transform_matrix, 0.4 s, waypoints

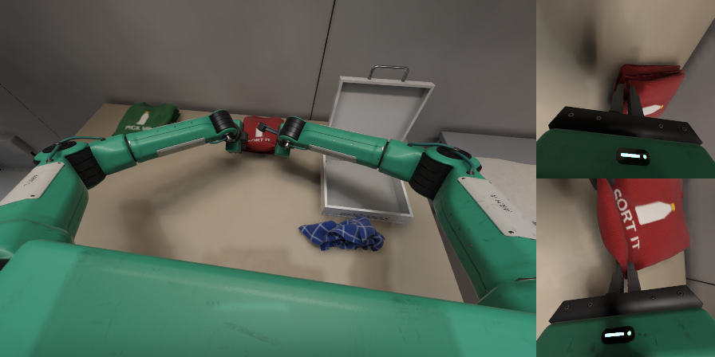R 704 54 859, 47 25 -84, 88 -4 48, 8. L 700 193 859, 49 -12 -87, 87 6 48, 9. Base. Head 8 55. Camera 124 11 1471, 57 8 -82, 14 -99 0
right matrix: -0.085 0.877 0.473 0.704 0.967 -0.042 0.253 0.054 0.242 0.479 -0.844 0.859; gripper: 0.008
left matrix: 0.008 0.873 0.487 0.700 0.992 0.055 -0.116 0.193 -0.128 0.484 -0.866 0.859; gripper: 0.009
base: 0.000 0.000 0.000
head: 0.139 0.960

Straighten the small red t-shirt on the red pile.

right matrix: -0.089 0.888 0.452 0.765 0.968 -0.031 0.250 0.054 0.236 0.460 -0.856 0.982; gripper: 0.005
left matrix: -0.004 0.888 0.460 0.761 0.991 0.064 -0.116 0.195 -0.132 0.456 -0.880 0.982; gripper: 0.005
